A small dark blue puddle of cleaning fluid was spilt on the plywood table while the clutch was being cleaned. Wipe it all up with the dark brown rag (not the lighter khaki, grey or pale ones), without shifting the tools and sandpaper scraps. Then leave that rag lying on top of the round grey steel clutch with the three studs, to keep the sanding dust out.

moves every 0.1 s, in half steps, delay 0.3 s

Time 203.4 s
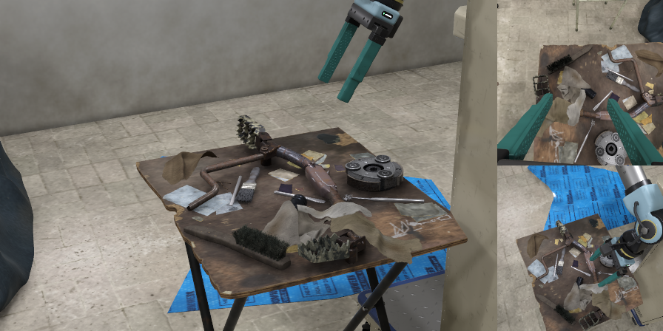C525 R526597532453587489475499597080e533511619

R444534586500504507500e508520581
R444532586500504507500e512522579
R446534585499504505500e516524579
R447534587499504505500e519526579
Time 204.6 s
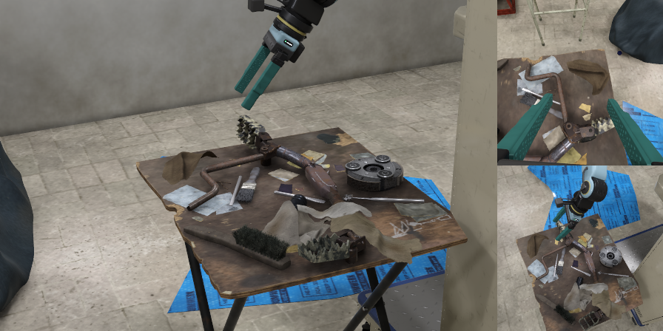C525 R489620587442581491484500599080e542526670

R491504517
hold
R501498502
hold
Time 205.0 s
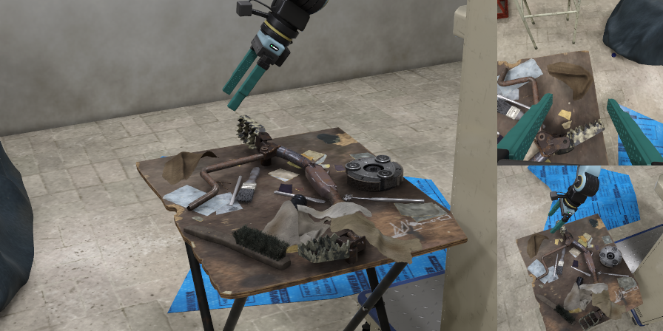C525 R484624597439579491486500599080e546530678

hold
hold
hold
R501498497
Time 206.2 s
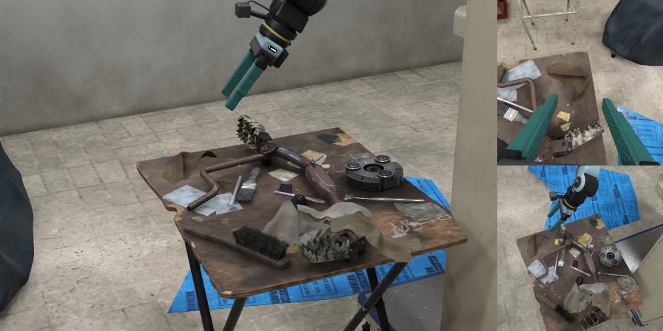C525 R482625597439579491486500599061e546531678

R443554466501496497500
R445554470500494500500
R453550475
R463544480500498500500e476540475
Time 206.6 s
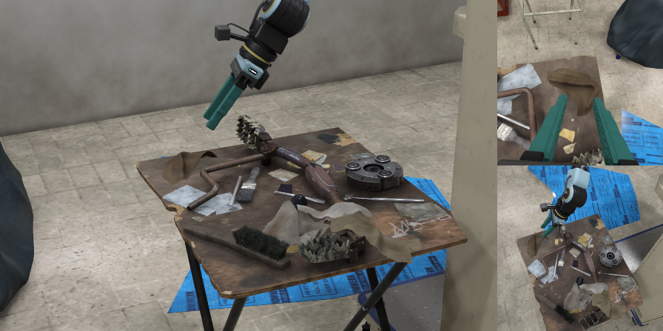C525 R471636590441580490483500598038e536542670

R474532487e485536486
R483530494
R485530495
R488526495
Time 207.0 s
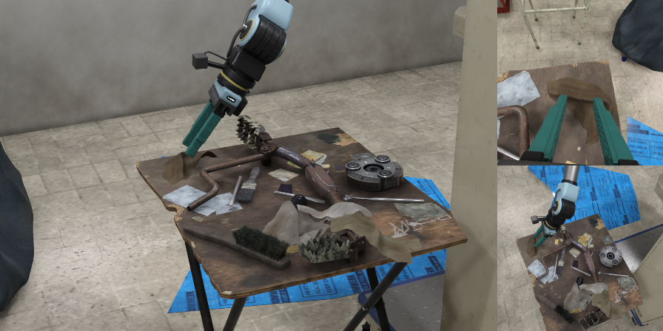C525 R463645585441580489481500598038e532549665

R490520499
R496510500
R500502500
hold
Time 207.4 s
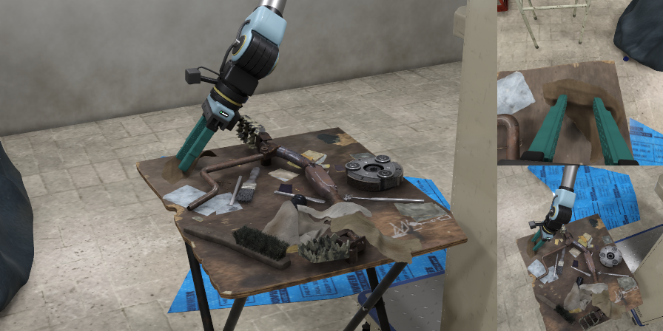C525 R459652584441580488481500598038e529556663

hold
hold
hold
hold
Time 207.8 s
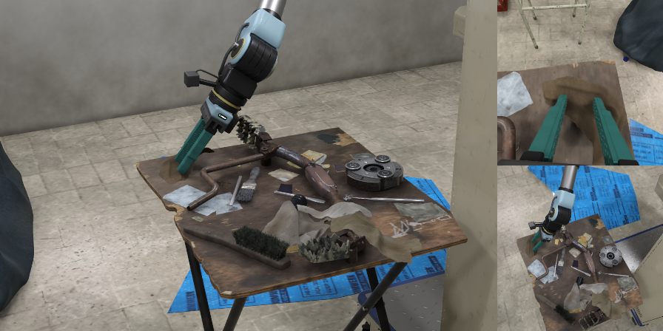C525 R459653584441580488481500598038e529556663

hold
R500504500
R500508500
hold
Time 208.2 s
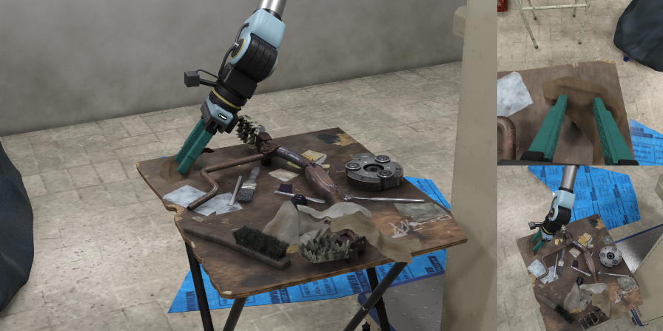C525 R459653584441580488481500598038e529556663

hold
hold
R502508499502498499490
R502506499501498497490
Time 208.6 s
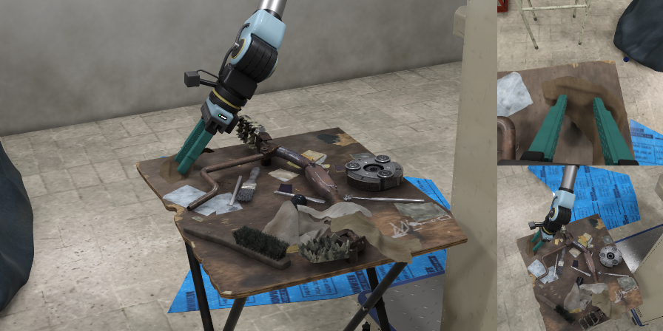C525 R459653584440579488481500598038e529556663

R502506499499500498490
R499506503500502500490
R501506502502500499490
R500506500502500499490
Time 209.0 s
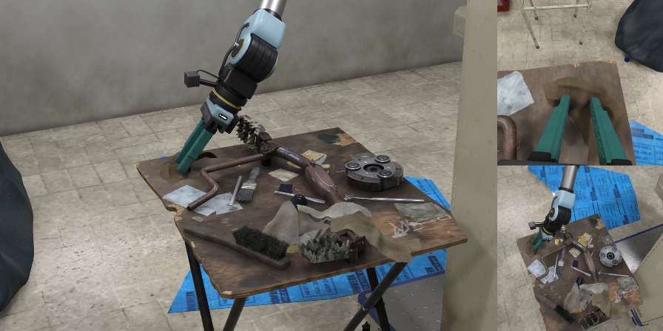C525 R459653584441580488480500598029e529556663

R500506500500500500490
R501506502499500498494
hold
hold
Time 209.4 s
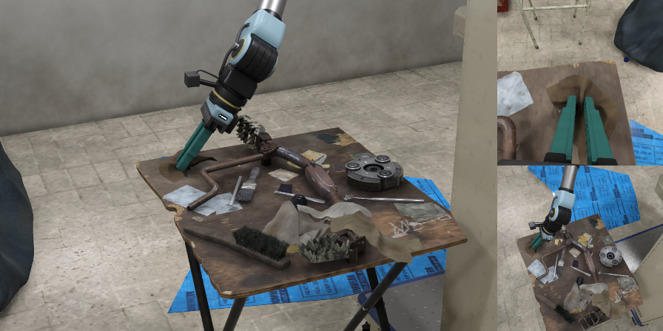C525 R459653584440579488480500598009e529556663

R500506500502500499500
hold
hold
hold
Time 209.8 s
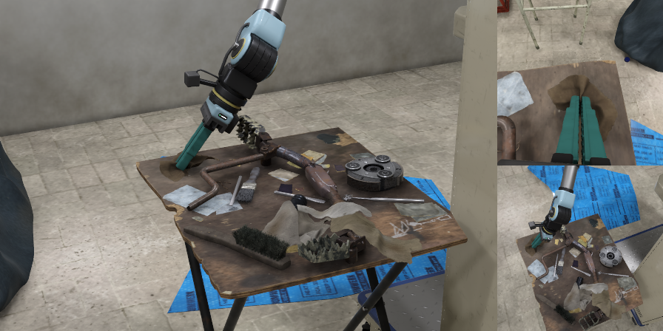C525 R459653584441580488480501598003e529556663

hold
hold
hold
hold
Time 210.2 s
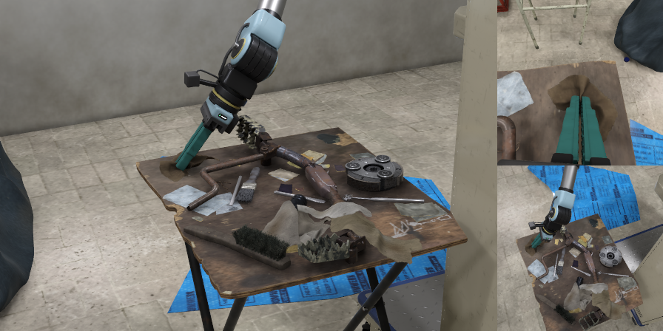C525 R459653584441580488480500598003e529556663

hold
hold
hold
hold
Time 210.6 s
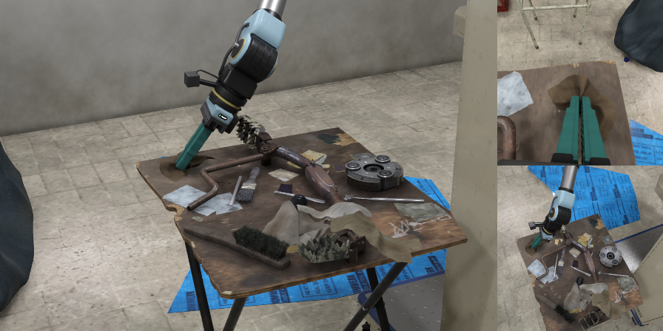C525 R459653584441580488480500598003e529556663

hold
hold
hold
hold
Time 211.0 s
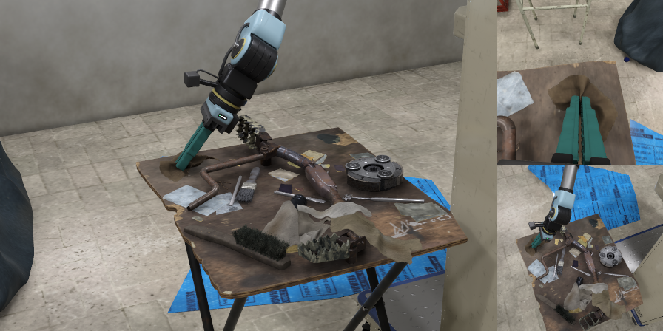C525 R459653584441580488480500598003e529556663

hold
hold
hold
hold
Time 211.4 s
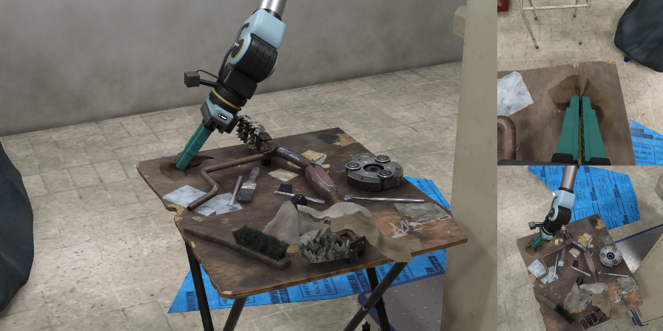C525 R459653584441580488480500598003e529556663

hold
hold
hold
hold
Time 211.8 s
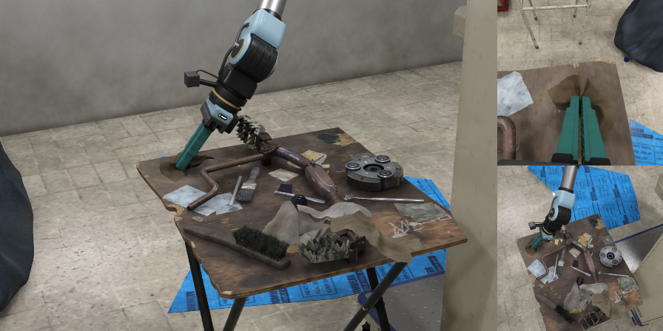C525 R459653584441580488480500598003e529556663

hold
hold
hold
hold
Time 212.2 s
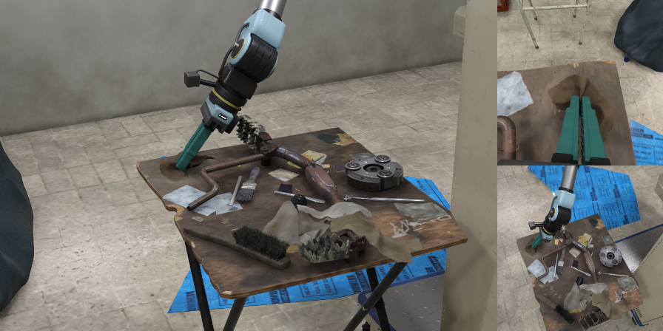C525 R459653584441580488480500598003e529556663

hold
hold
hold
hold
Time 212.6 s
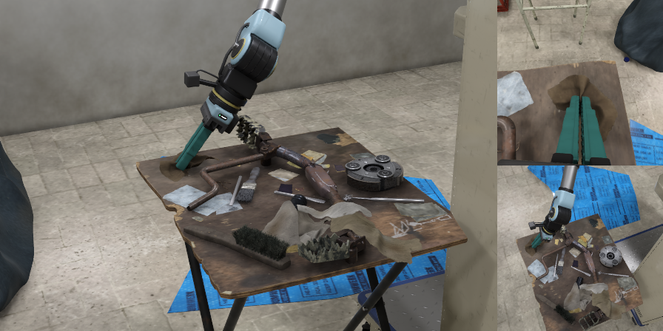C525 R459653584441580488480500598003e529556663

hold
hold
hold
hold
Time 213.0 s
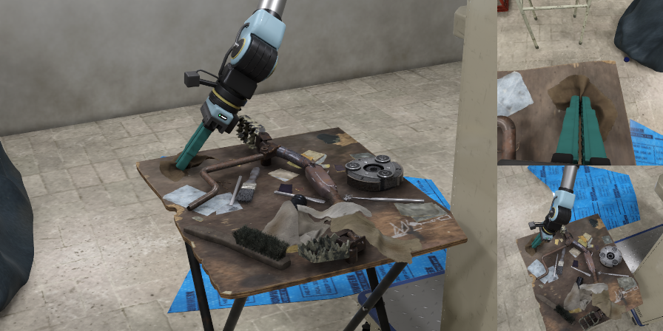C525 R459653584441580488480500598003e529556663

hold
hold
hold
hold
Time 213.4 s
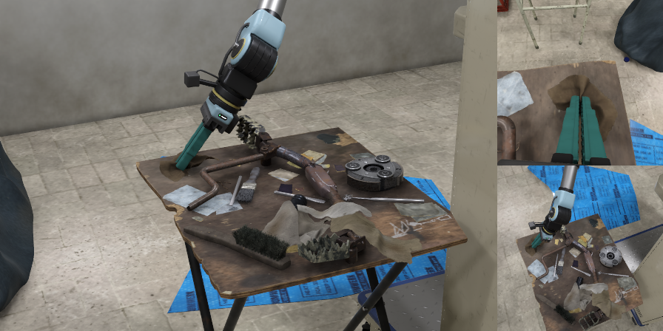C525 R459653584441580488480500598003e529556663

hold
hold
hold
R501504502
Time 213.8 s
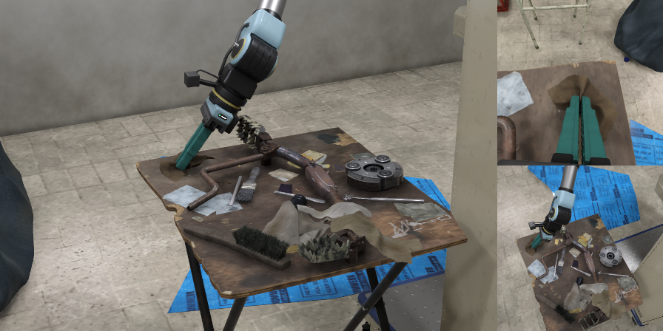C525 R459653584441580488480500598003e529556663

Re501506502
hold
R500502500
hold
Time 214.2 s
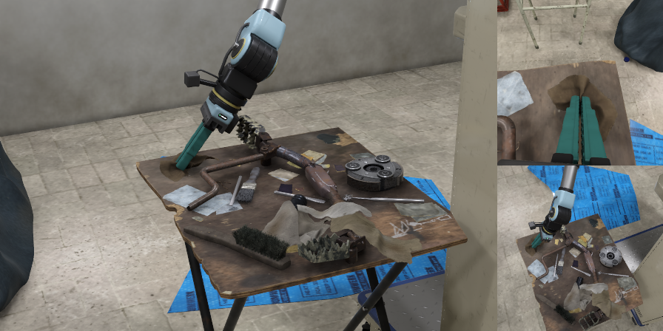C525 R459653584441580488480500598003e529556663

hold
hold
R500496500e499500503
R500486500e500492504
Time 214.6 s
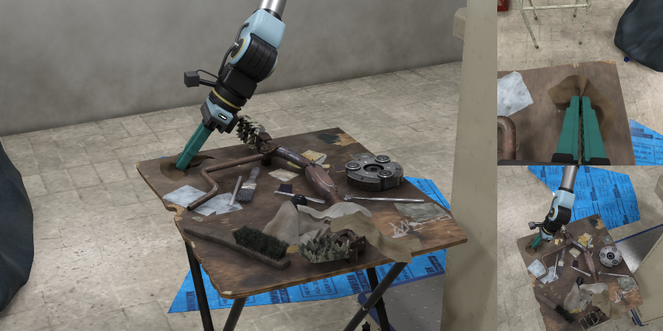C525 R459653584441580488480500598003e529556663

R500474500e500476500
R501464502e499462498
R500450500e500452500
R500444500e500446500
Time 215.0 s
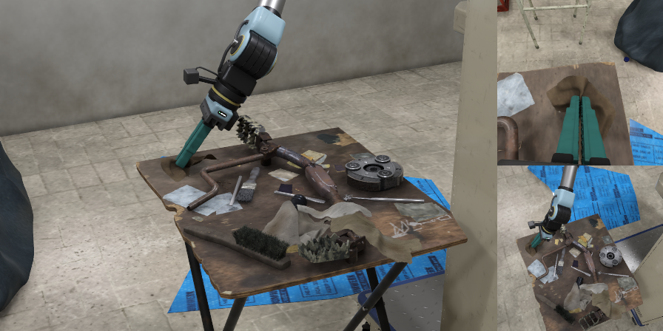C525 R459651584441580488480500598003e529555663

R500448500e500450500
R502450499e500452500
R502452499e500452500
R500452500e500452500
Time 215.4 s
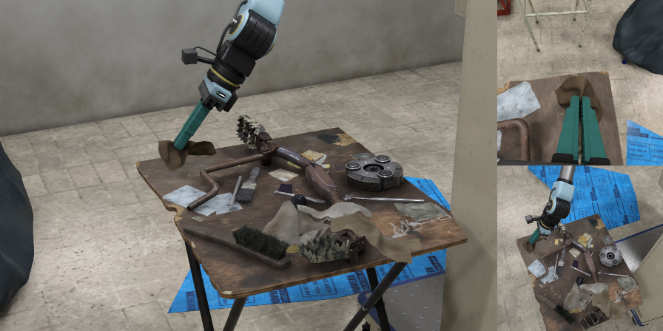C525 R459640584441580488480500598003e529546663

R500454500e500456500
R501456502e500458500
R503456501e500456500
R502454499e500456500
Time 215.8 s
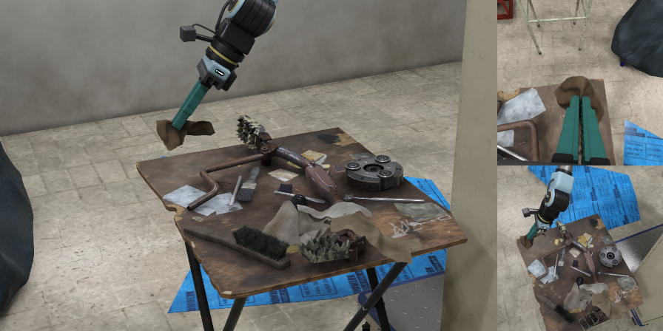C525 R459630584441580488480500598003e529535663

R500456500e500458500
R500458500e500460500
R500460500e500462500
R502460499e500462500
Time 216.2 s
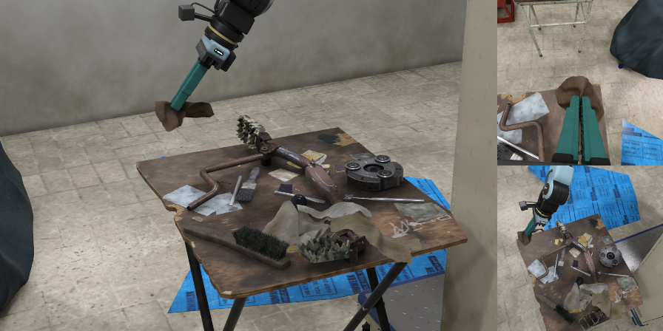C525 R459621584441580488480500598003e529526663

R502460499e500462500
R500462500e500464500
R500464500e500464500
R501466502e500466500
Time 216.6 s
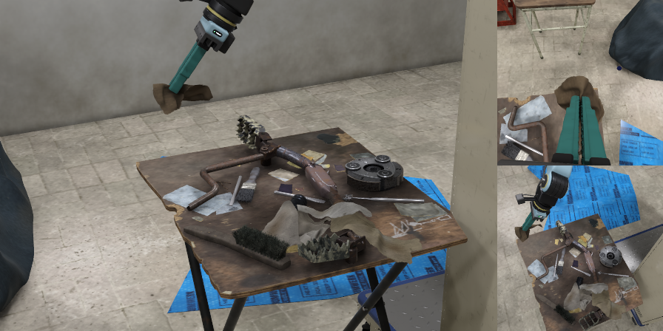C525 R459612584441580488480500598003e529517663

R502468499e499470503
R502478499e498480501
hold
R501498502e500498500
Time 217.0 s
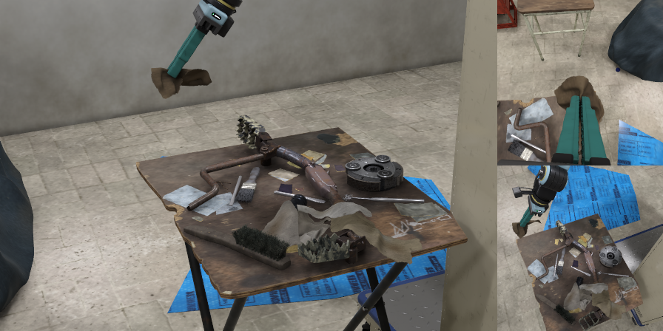C525 R459605584441580488480500598003e529509663

hold
hold
hold
hold
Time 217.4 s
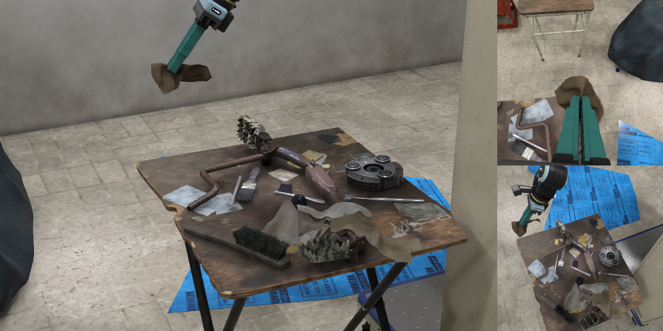C525 R459603584441580488480500598003e529507663

R511500503
R524502509500498500500
R544506520501496497500
R561508529501494495500e524498541
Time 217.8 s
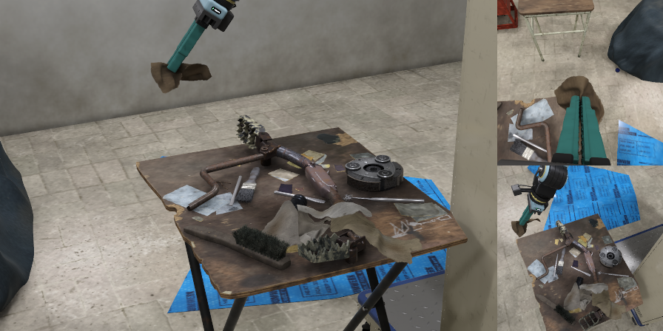C525 R459603584441580488480500598003e529507663

R581512536501494495500
R594518542501492495500
R600518543501492495500e541500554
R600520543503492494500e543506553
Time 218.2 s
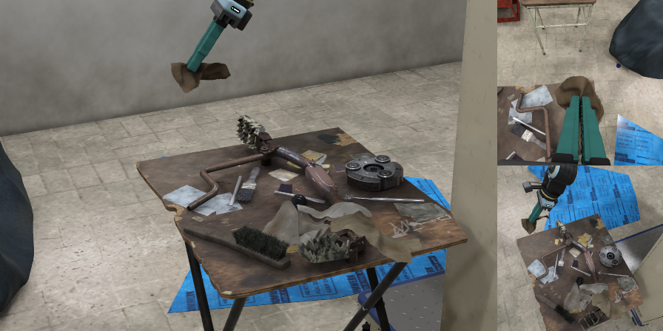C525 R470605589443581487477500597003e532506669

R600524543503490494500e544508551
R600526543502490492500e547508551
R596530541500492493500
R596536541501492495500
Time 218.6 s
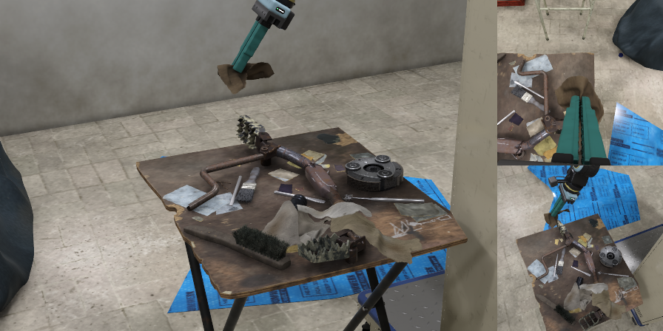C525 R491609599447584485471499596003e541507681

R593538540503492494500
R591542539503492494500e549530540
R587548537501492495500e556542544
R587552537501492495500e577560552
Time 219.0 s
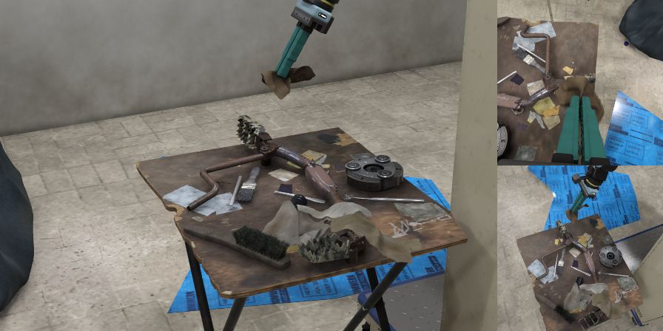C525 R512616608452586482465500594003e551510692

R574554531503492494500e588576550
R559558525501494495500e603594544
R537564515500496496500e606608530
R519566509e603616513
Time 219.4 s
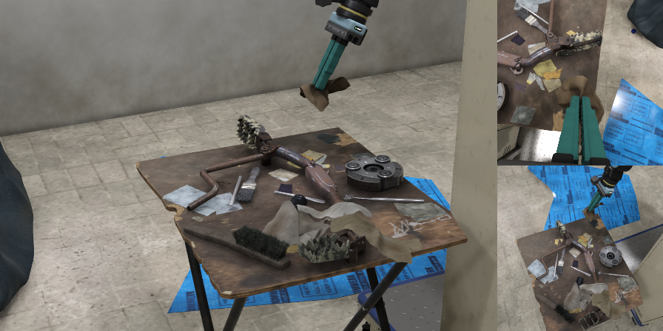C525 R530627616457588481459500591003e564519702

R508562502e588606499
R504556500e571590491
R501544502e553566487
R501534502e541550487
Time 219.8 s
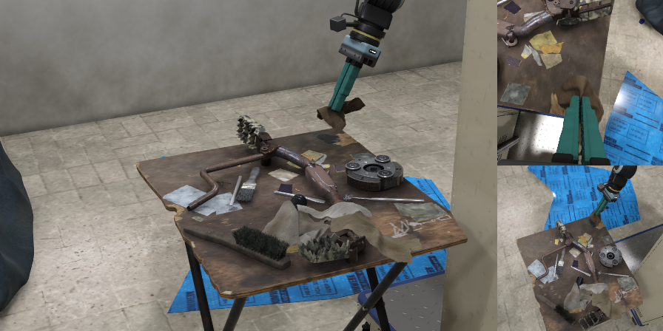C525 R537641619459589480457501590003e586541709

R501526502e531536489
R502520499e522528490
R500512500e512518493
Re502506496
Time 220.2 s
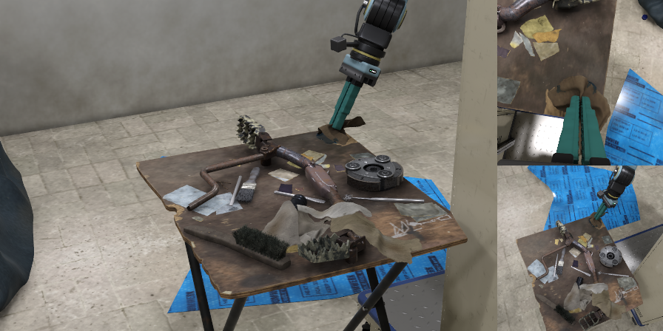C525 R537650619459589480457501590003e599557707

R497500499
R496500498
R496500498
R494500497
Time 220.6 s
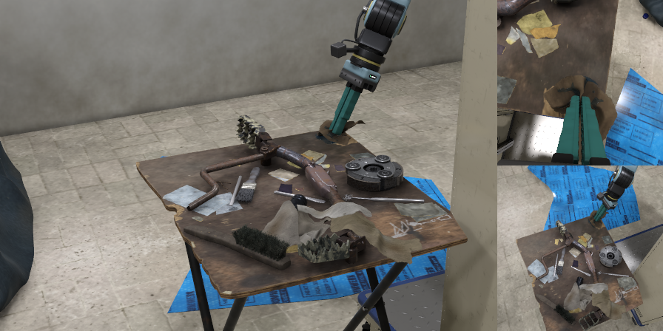C525 R537652619459589480457500590003e602560706

R491500496
R491500496
R491500496
R489500497
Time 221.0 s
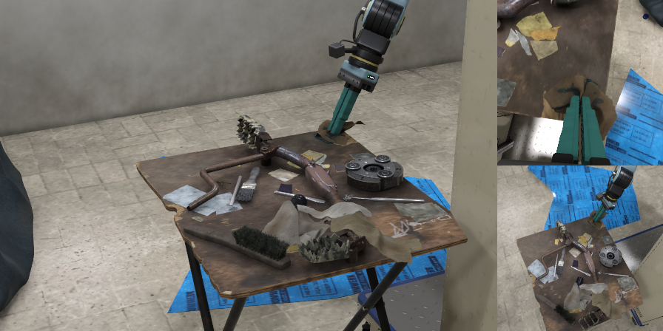C525 R535652619459589480457501590003e601560705

R489500497
R491500496e494508494
R491500496e494508494
R491500496e492504495
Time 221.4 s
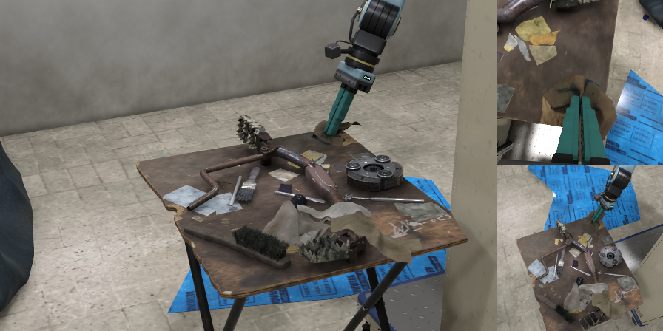C525 R533652618459589480457501590003e599561705

R491500496e490502494
R492500495e492504495
R494500497
hold
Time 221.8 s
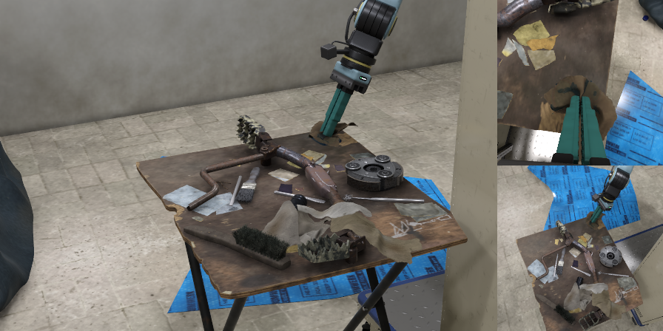C525 R532652617459589480457501590003e597561704

R497500499
R498500501
hold
hold
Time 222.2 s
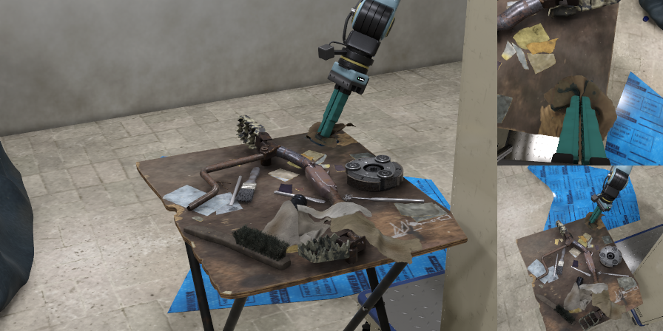C525 R530652617459589480457501590003e596562704

hold
hold
hold
hold
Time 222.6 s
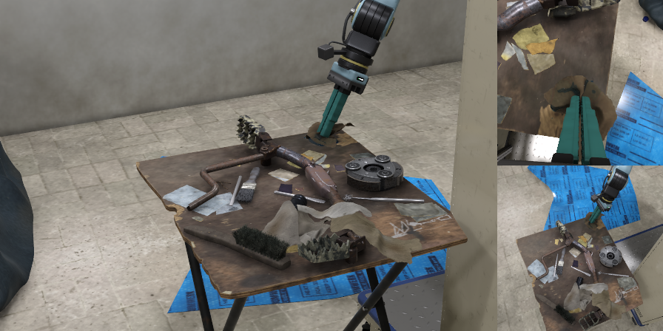C525 R530652617459589480457501590003e596562704

hold
hold
hold
hold
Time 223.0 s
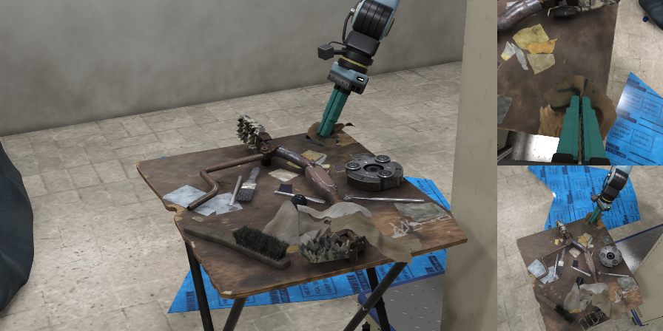C525 R530652617459589480457501590003e596562704

hold
hold
hold
hold
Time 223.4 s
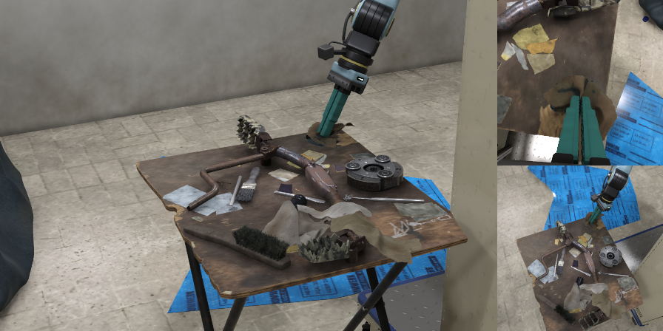C525 R530652617459589480457501590003e596562704

hold
hold
hold
hold
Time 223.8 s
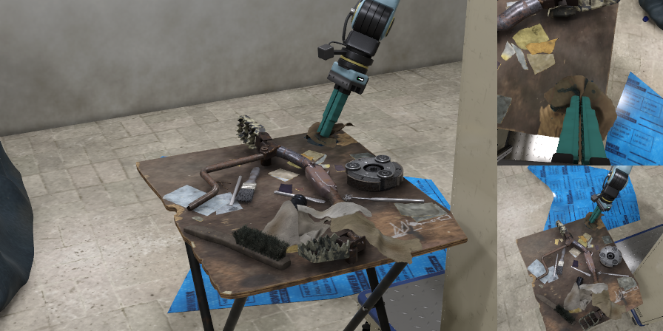C525 R530652617459589480457501590003e596562704

hold
hold
hold
hold
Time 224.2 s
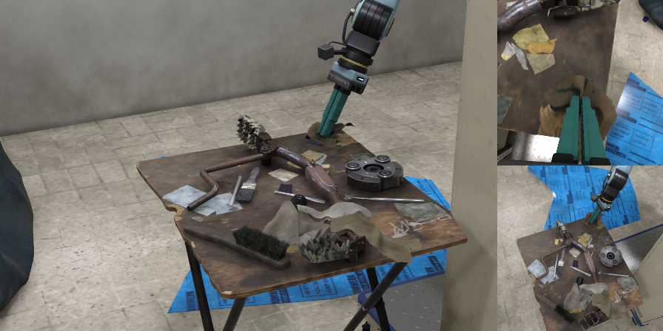C525 R530652617459589480457501590003e596562704

hold
hold
hold
hold
